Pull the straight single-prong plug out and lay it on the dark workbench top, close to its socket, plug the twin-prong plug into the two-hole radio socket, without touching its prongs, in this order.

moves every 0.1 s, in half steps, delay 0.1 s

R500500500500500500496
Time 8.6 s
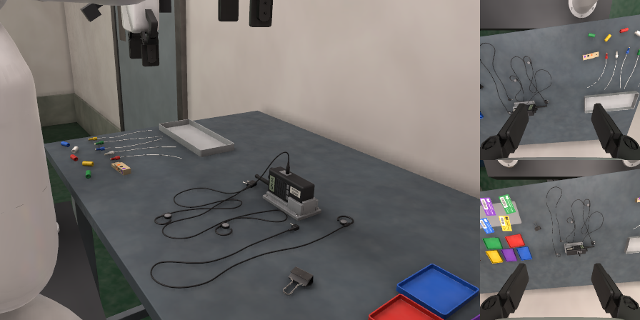C522 R499512407500600500454500589089e463493320 L451535462500600500454500589089e352503480

R505508503502504504500 L502502501500492500500
R510518510503512509490 L506508502500482500494
R520536516504524519500 L513516502500466500500
R526552525507532529491 L517522504500450500488
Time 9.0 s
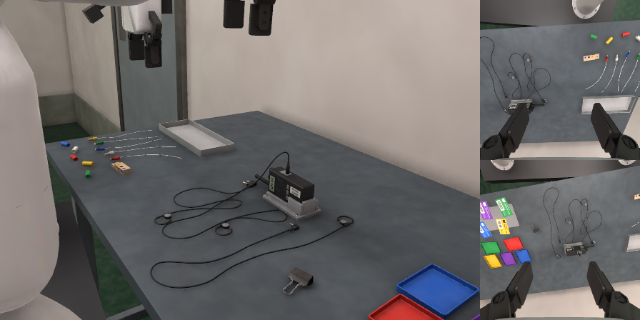C522 R501516409493600502463495593078e464493321 L452537462500600500442500582083e352502478

R534562528509538533500 L523526506500434500500
R537564531509544536490 L527532507500422500493
R535564534511544537500 L528536505500416500500
R538568533513544538490 L529536508501414498494
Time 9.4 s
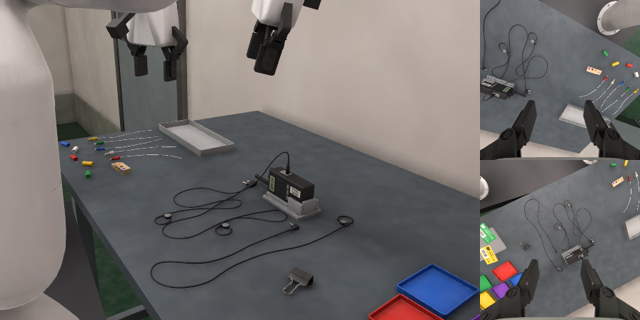C522 R509530416470594514495484599061e469494323 L458544463500600500408500538069e354499470

R538568533513544538500 L529536508501414498500
R539566535511544537491 L529536508500414500493
R537566535511544537500 L529536508498412499500
R538566533511546537491 L529536508501412498493
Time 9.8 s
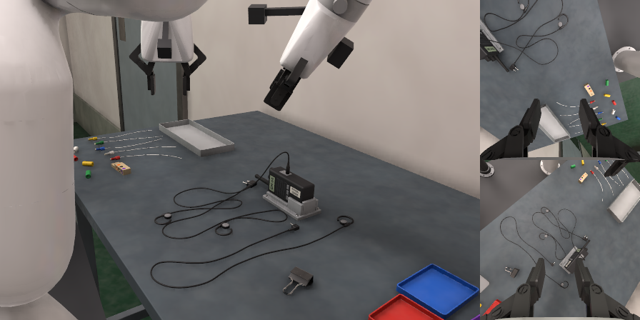C522 R516544423453582533531481593045e473495325 L464552465499600500403499474057e358496463

R541568533511546537500 L529534508501412498500
R539568535513546538490 L530536506500414500494
R538566536513546538500 L529536508498412499500
R540566533511544537500 L530536506501412498493
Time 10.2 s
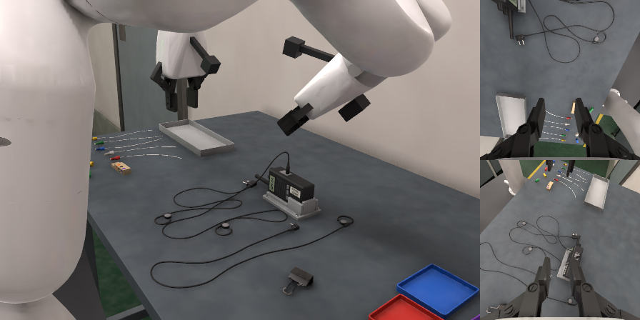C522 R525558430447565555564488576027e478497328 L471559467499600500440499420045e365494458

R534568536509540533500 L529536508501412498500
R522570539510536528500 L530536506501412498493
R505562538506524519500 L529536508501414498500
R494548530504512508500 L530536506501414498494
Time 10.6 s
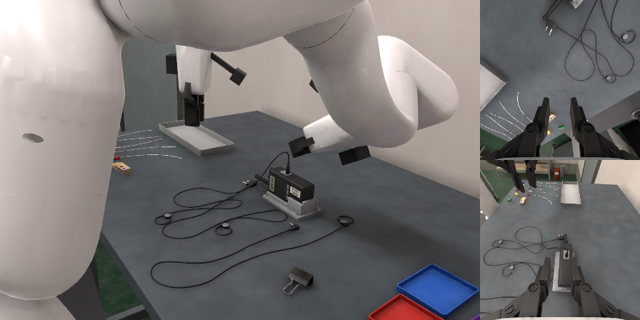C522 R530572438450551570582500558027e483500332 L477567468500600500501500400031e372492455

R491528520502504501500 L529536508500414500500
L529534508500414500496
L527530507501422498500
R500500500 L522528503501434498500
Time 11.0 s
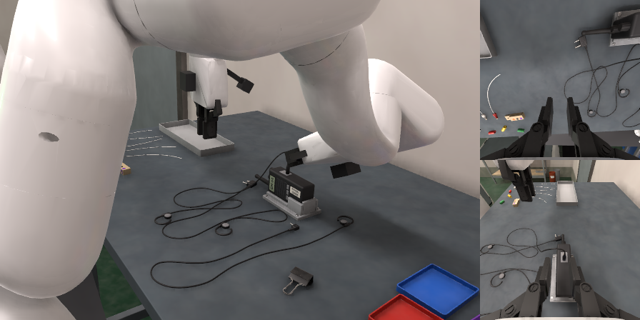C522 R529575441451550572583500556027e484501334 L483575470499600500560501420021e380492455

L515520506501450498500
L512514504500464500500
L506506502499480497500
L503504499499492497497
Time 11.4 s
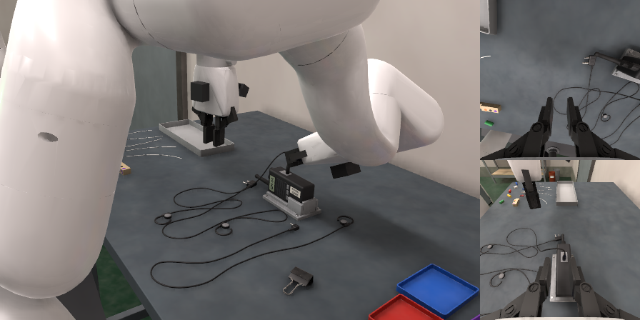C522 R529576441451550572583500556027e484501334 L486578471500600500580500440021e383492455

L498502499500500500500
hold
L500500500
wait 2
R499502502
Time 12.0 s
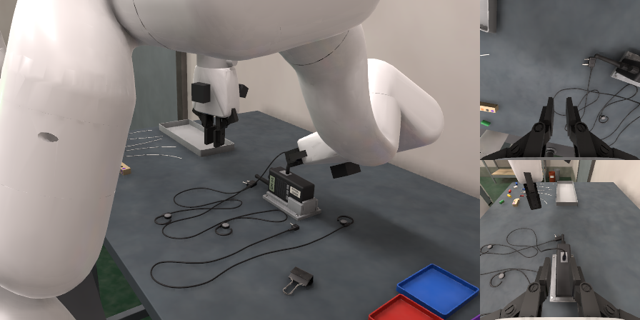C522 R529576441451550572583500556027e484501334 L486578471500600500580500440018e383492455

R498512511
R495524521
R492530529
R492528529
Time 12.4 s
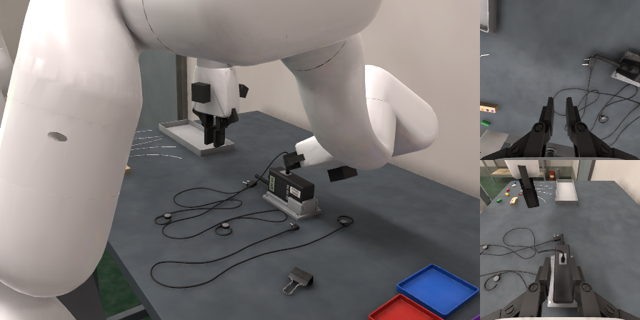C522 R528580444451550572583500556027e486503337 L486578471500600500580500440018e383492455

R490524525
R488518521
R493506514
hold
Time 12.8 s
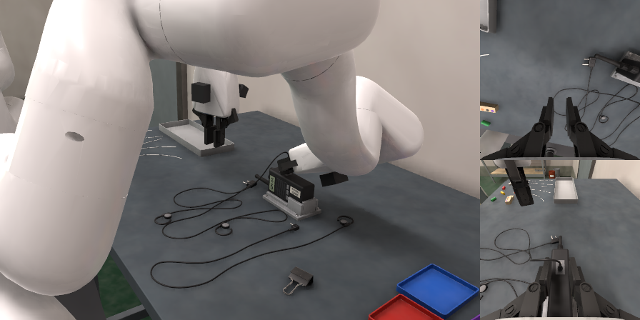C522 R526584449451550572583500556027e487505340 L486578471500600500580500440018e383492455

hold
R500500500500500500473
R500500500
hold
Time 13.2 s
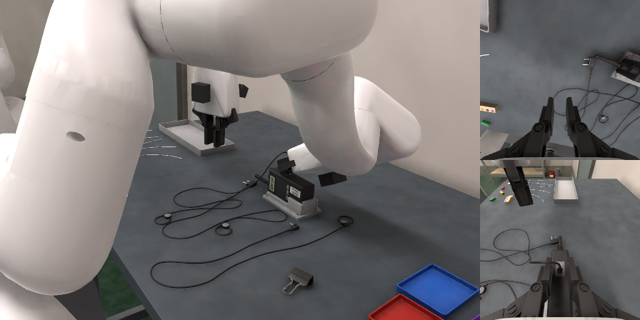C522 R526584449451550572583500556008e487505340 L486578471500600500580500440018e383492455

hold
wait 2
R501488498
R501476498
R501464498
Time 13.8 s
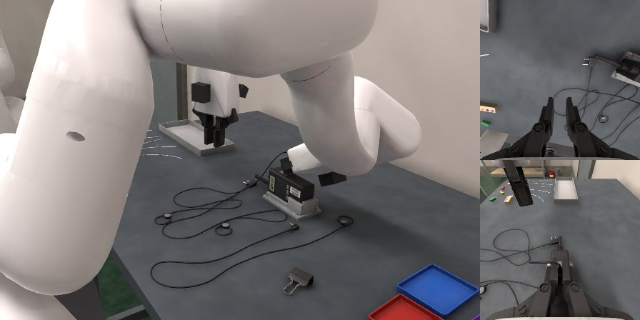C522 R526583449451550572583500556006e486505339 L486578471500600500580500440018e383492455

R501460498
R500480500
hold
hold
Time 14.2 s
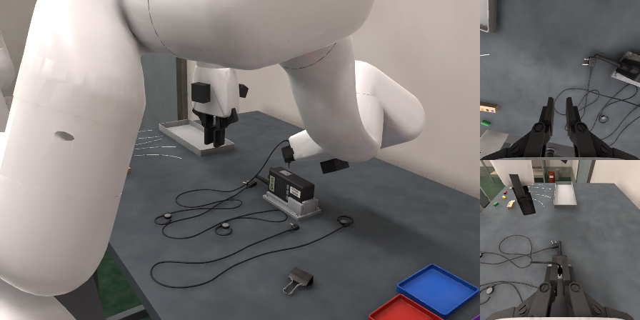C522 R526578449452550572583500556007e485503338 L486578471500600500580500440018e383492455

R500498500
hold
hold
hold
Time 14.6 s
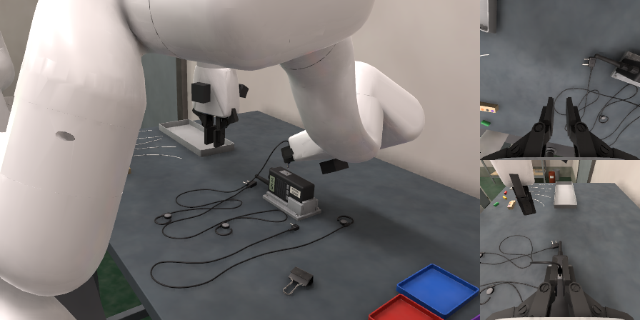C522 R526577449451550572583500556007e485503338 L486578471500600500580500440018e383492455

R492502490493498493500
R483506479483494483500
R469506467472490471500
R463510455463486462500
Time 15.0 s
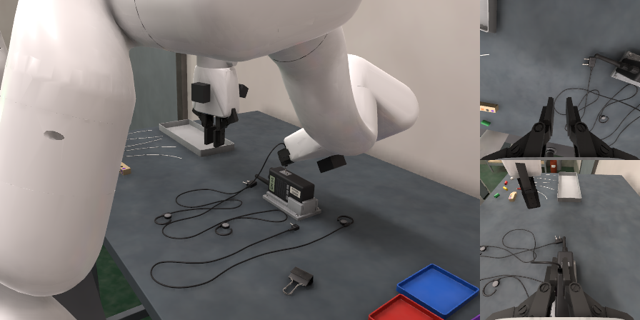C522 R522579445455563563580497560006e480501335 L486578471500600500580500440018e383492455

R459512450459484457500
R461514451457484456500
R463522455455482457500
R470526460454482454500
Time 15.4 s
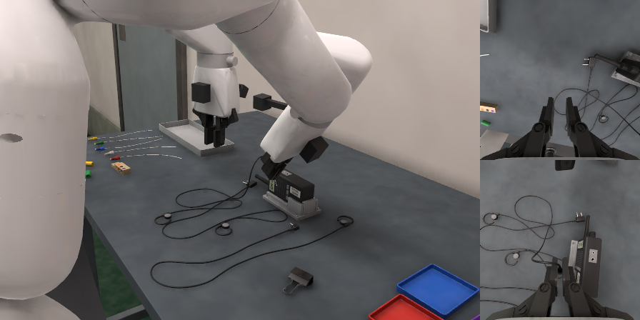C522 R514582434473590536570493571006e471496330 L486578470500600500580500440018e383492455

R479538466456484455500
R484546474457484456500
R491552482456484458500
R493554485460484460500
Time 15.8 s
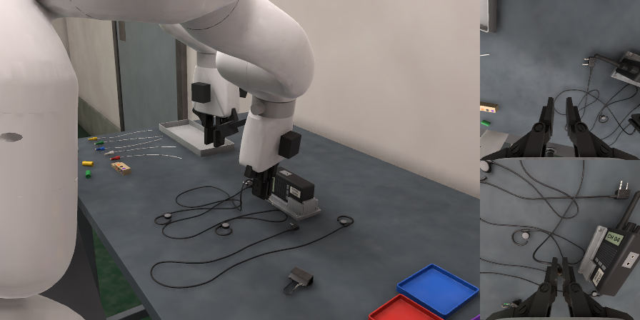C522 R510591428502600504559496580006e468497333 L486578471500600500580500440018e383492455

R497544491469488467500
R497538493478492475500e488514535
R499528497487496486500
R498526496493498495515
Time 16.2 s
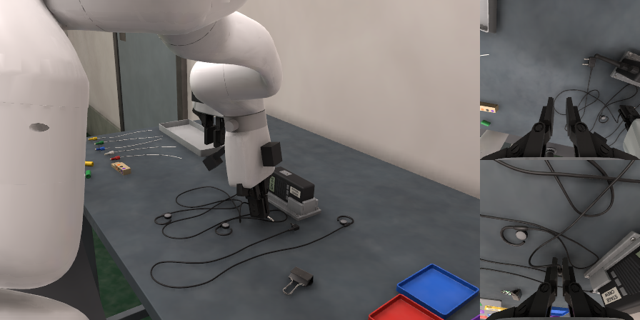C522 R509599427520597488553500585006e466500340 L486578471500600500580500440018e383492455

R502516497
R498508499
hold
hold
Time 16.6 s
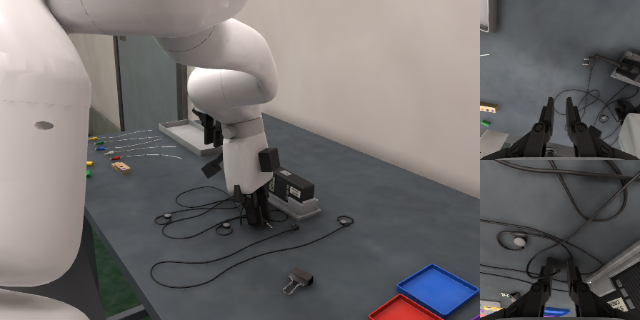C522 R510601427520597487553500585021e467500341 L486578471500600500580500440018e383492455

hold
R500478500
R503452495501506503500
R515434486504524508500
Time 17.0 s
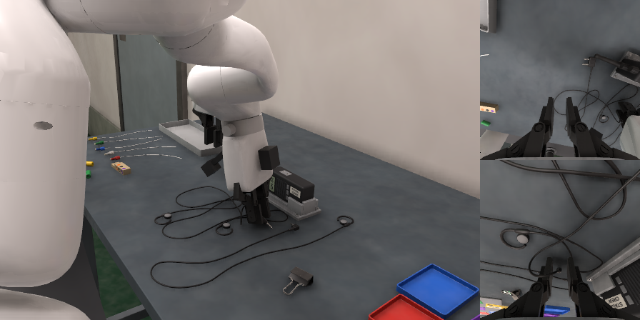C522 R510596426520597487554500584022e466499339 L486578471500600500580500440018e383492455

R527438468504542515500 L503502499
R536446459505552518500 L515510493
R537450457506556519500 L529520486
R536454459505558521500 L548530477500502500500
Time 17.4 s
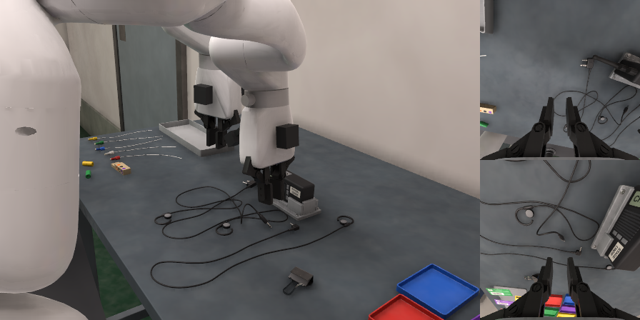C522 R516584419504599487580505560022e468497333 L489580469500600500580500440018e387492455

R533456462505554521500 L560538473
R527466472504542515500 L561546472500504500500
R519478479503528509500 L554546474
R506490492501512506500 L536540483
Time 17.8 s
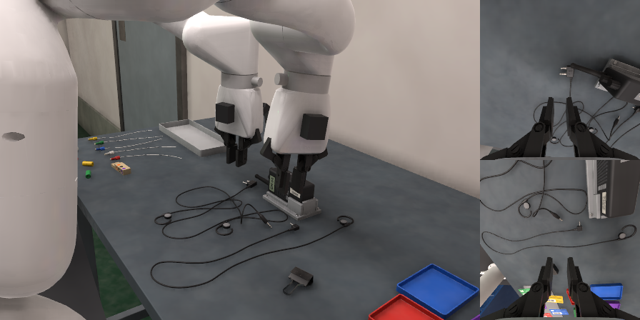C522 R522577413490599492594513533022e470496330 L502589464499600500579500438018e401494456

L515534493
R500500500499500502500 L504520501
hold
hold
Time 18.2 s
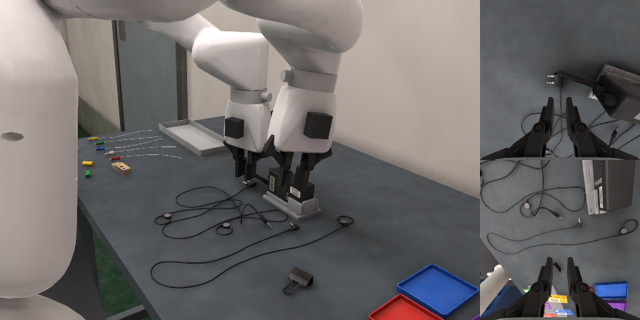C522 R522576412488599492594514531022e470496330 L504594463500600500579500438018e404495457

hold
L500500500
hold
hold
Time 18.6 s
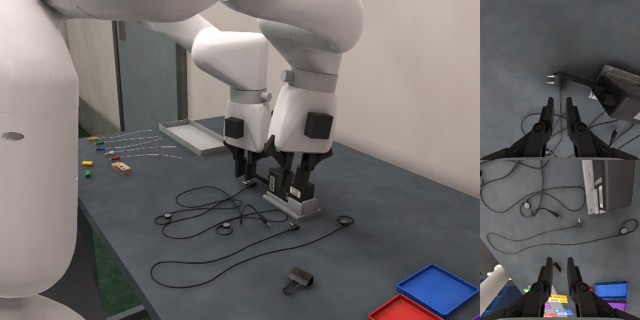C522 R522576412488599492594514531022e470496330 L504594463500600500579500438018e404495457

hold
hold
hold
hold
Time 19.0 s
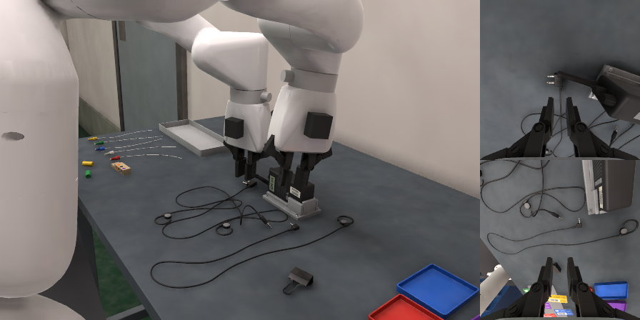C522 R522576412488599492594514531022e470496330 L504594463500600500579500438018e404495457

hold
hold
hold
hold
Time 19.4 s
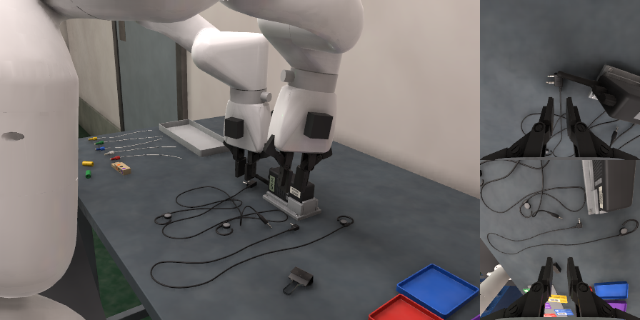C522 R522576412488599492594514531022e470496330 L504594463500600500579500438018e404495457

hold
hold
hold
hold
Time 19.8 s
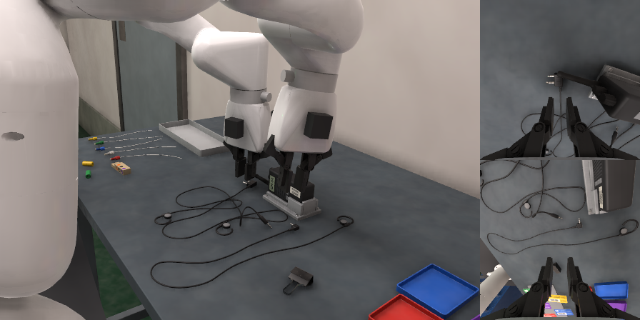C522 R522576412488599492594514531022e470496330 L504594463500600500579500438018e404495457

hold
hold
hold
hold
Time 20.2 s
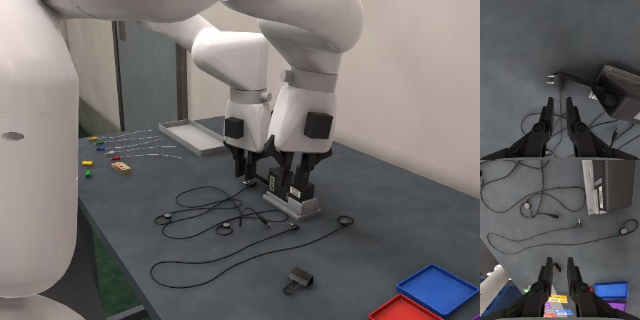C522 R522576412488599492594514531022e470496330 L504594463500600500579500438018e404495457

hold
hold
hold
hold
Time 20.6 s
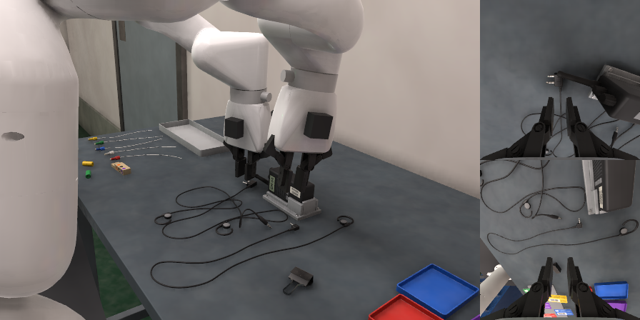C522 R522576412488599492594514531022e470496330 L504594463500600500579500438018e404495457

hold
hold
hold
hold
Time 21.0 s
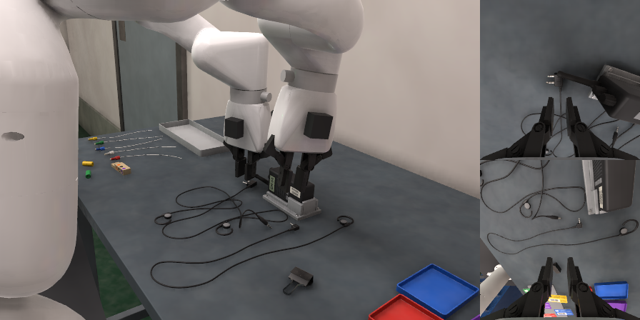C522 R522576412488599492594514531022e470496330 L504594463500600500579500438018e404495457

hold
hold
hold
hold
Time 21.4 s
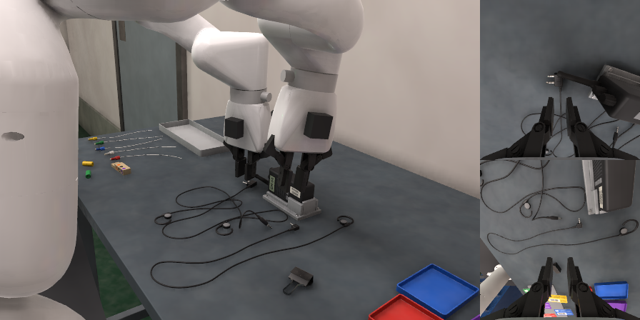C522 R522576412488599492594514531022e470496330 L504594463500600500579500438018e404495457

hold
hold
hold
hold
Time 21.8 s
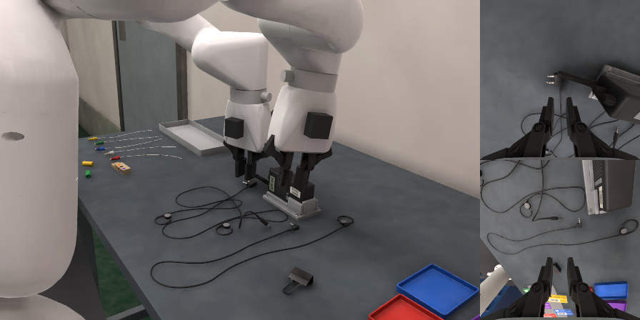C522 R522576412488599492594514531022e470496330 L504594463500600500579500438018e404495457

hold
hold
hold
hold
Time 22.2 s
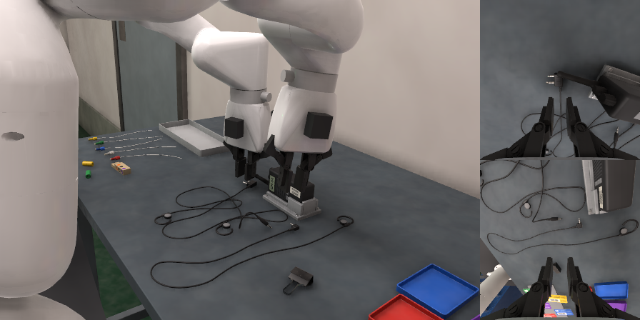C522 R522576412488599492594514531022e470496330 L504594463500600500579500438018e404495457

hold
hold
hold
hold
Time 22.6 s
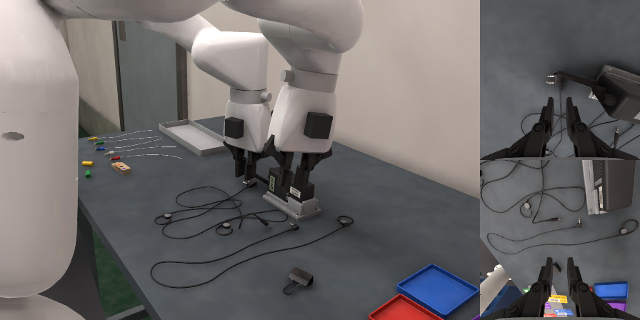C522 R522576412488599492594514531022e470496330 L504594463500600500579500438018e404495457

hold
hold
hold
hold
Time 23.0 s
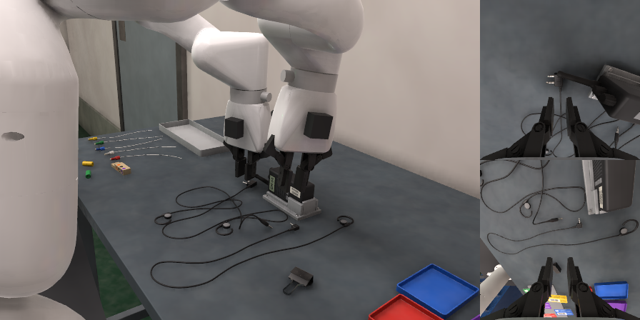C522 R522576412488599492594514531022e470496330 L504594463500600500579500438018e404495457

hold
hold
hold
hold
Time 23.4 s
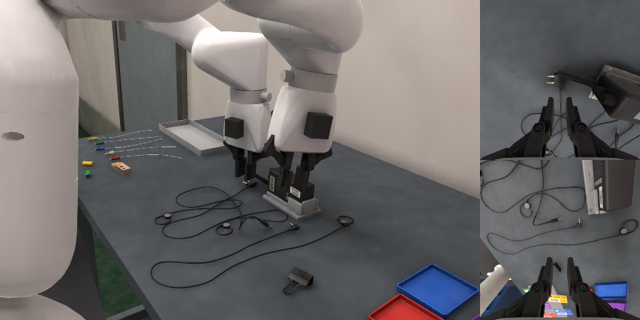C522 R522576412488599492594514531022e470496330 L504594463500600500579500438018e404495457

hold
hold
hold
hold
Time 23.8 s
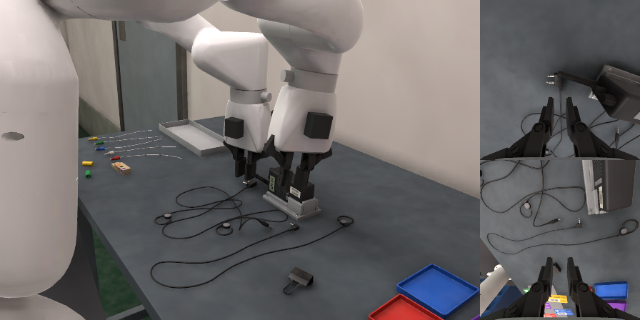C522 R522576412488599492594514531022e470496330 L504594463500600500579500438018e404495457

hold
hold
hold
hold
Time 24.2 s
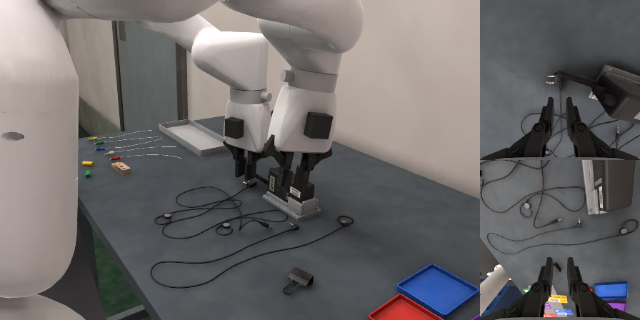C522 R522576412488599492594514531022e470496330 L504594463500600500579500438018e404495457

hold
hold
hold
hold
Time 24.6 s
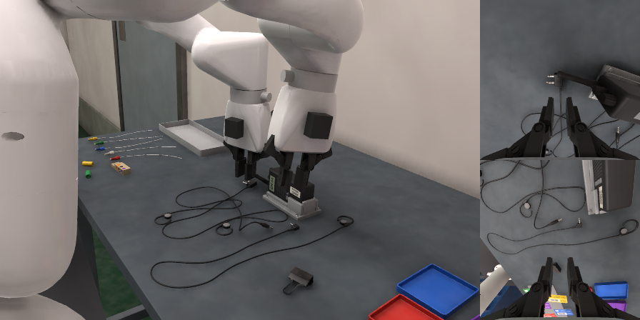C522 R522576412488599492594514531022e470496330 L504594463500600500579500438018e404495457

hold
hold
hold
hold
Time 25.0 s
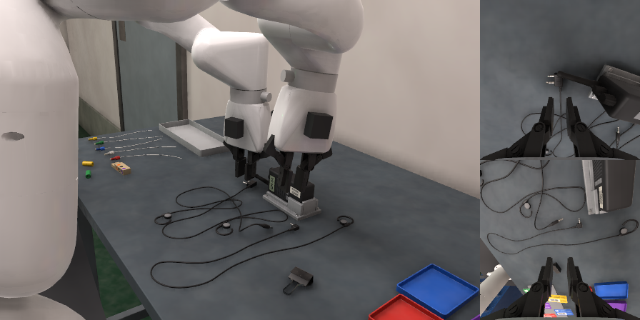C522 R522576412488599492594514531022e470496330 L504594463500600500579500438018e404495457

hold
hold
hold
hold
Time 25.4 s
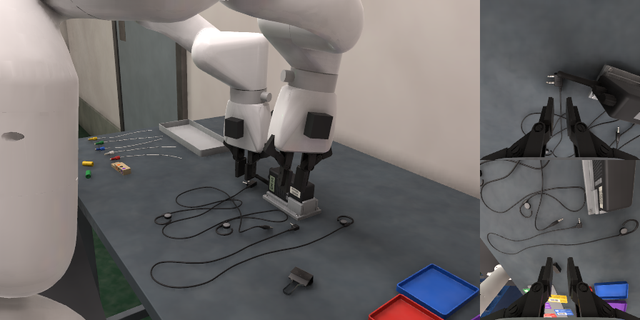C522 R522576412488599492594514531022e470496330 L504594463500600500579500438018e404495457

hold
hold
hold
hold
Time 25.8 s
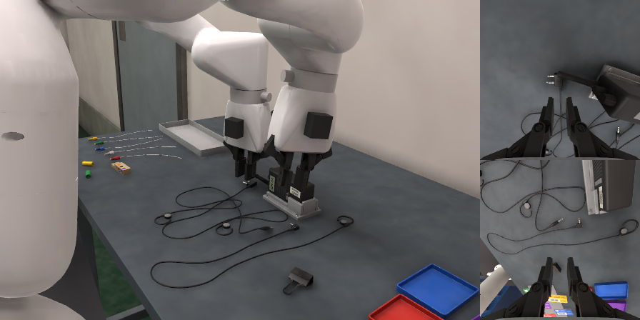C522 R522576412488599492594514531022e470496330 L504594463500600500579500438018e404495457

hold
hold
hold
hold
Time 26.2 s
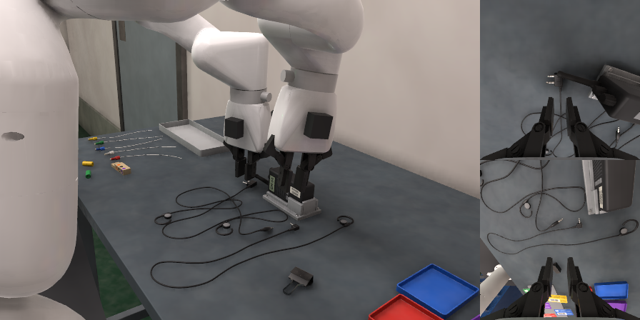C522 R522576412488599492594514531022e470496330 L504594463500600500579500438018e404495457

hold
hold
hold
hold
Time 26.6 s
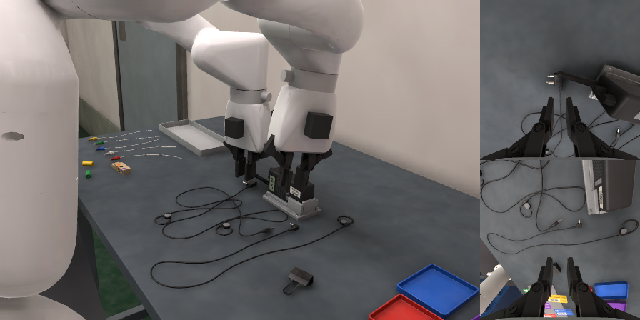C522 R522576412488599492594514531022e470496330 L504594463500600500579500438018e404495457

hold
hold
hold
hold
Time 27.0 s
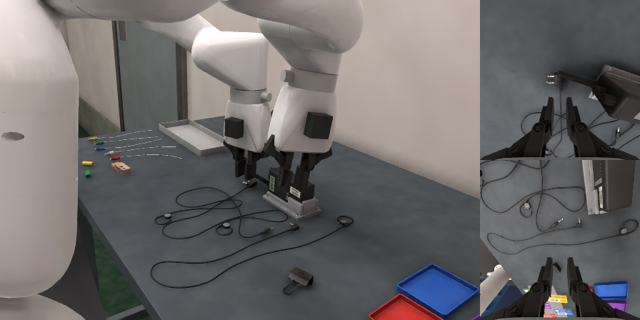C522 R522576412488599492594514531022e470496330 L504594463500600500579500438018e404495457

hold
hold
hold
hold
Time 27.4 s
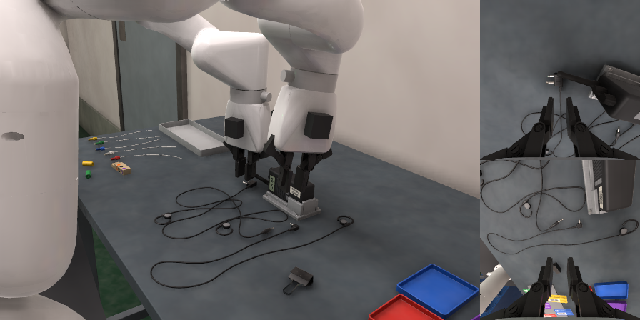C522 R522576412488599492594514531022e470496330 L504594463500600500579500438018e404495457

L499510502500508500497
L499520502500514500500
L497528501500512500500
L500526500500508500500
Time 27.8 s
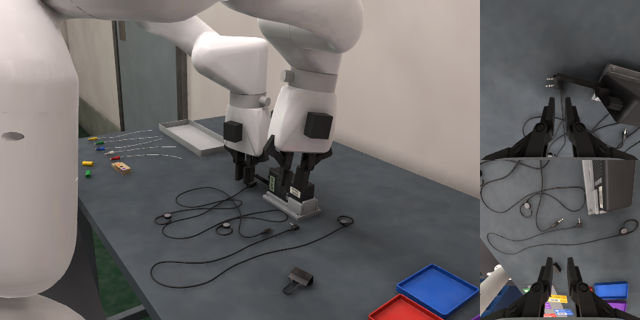C522 R522576412488599492594514531022e470496330 L503597463500600500574500433015e405495457

L500524500500504500500
L500522500
L500512500
hold
